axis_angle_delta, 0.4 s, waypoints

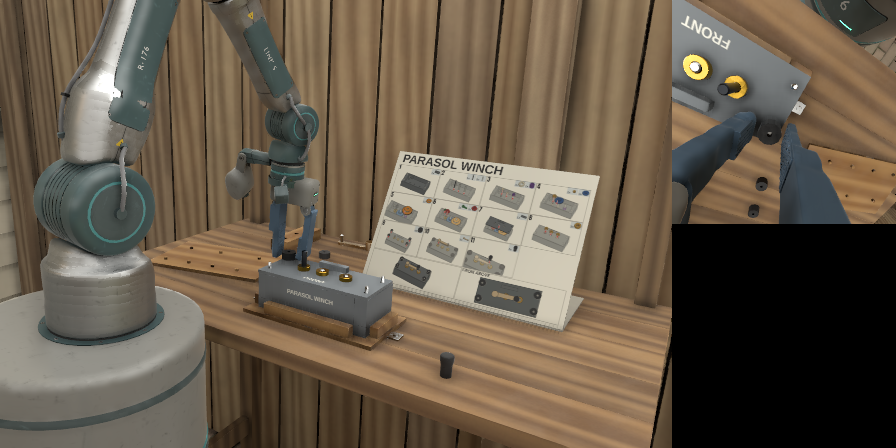R 408 38 99, -2 8 -100, -42 91 8, 36. Base. Camera -322 -802 465, 70 66 -27, 70 -72 4

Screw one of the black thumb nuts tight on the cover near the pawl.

position: -0.8 -1.2 -0.1; rotation: -0.01 0.01 1.00 53.2
base: 0.0 0.1 0.0
